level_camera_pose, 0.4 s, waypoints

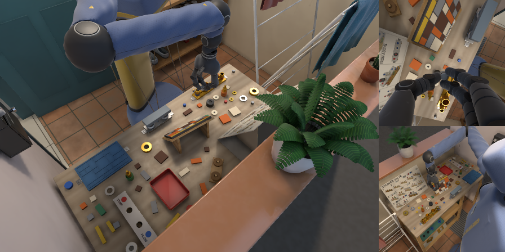R 72 805 751, -5 100 2, -85 -5 53, 2, tips 0 -13 176, 15 16 179, -15 7 177. Base. Camera 1009, 0 84 55, 100 -1 0
R518701438495600502415495553002t500500500i500500500m500500500 B500500500

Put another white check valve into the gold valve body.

R536698471495600504423494563000t500506498i500490496m500499500 B500500499
